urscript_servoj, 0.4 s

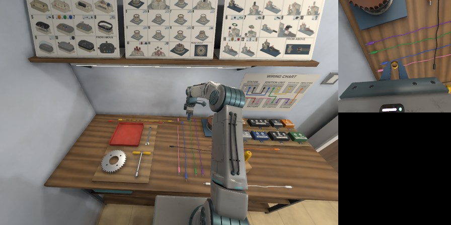R joints 9 50 20 75 -19 58 -66, 681 30 129, 0 0 -100, -99 17 0, 18. Torso joints 592. Base. Head 2 41. Camera 7 153 762, 75 3 -66, 4 -100 0
servoj([0.1568, 0.8787, 0.3554, 1.3078, -0.3263, 1.0143, -1.1454])
rq_move(213)
set_torso([0.592])
set_base([0.000, 0.000, 0.0000])
set_head([0.0399, 0.7190])

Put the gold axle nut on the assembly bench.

servoj([-0.0697, 0.9450, 0.2082, 1.2992, -0.2192, 0.9179, -0.5042])
rq_move(255)
set_base([0.000, 0.000, -0.0004])
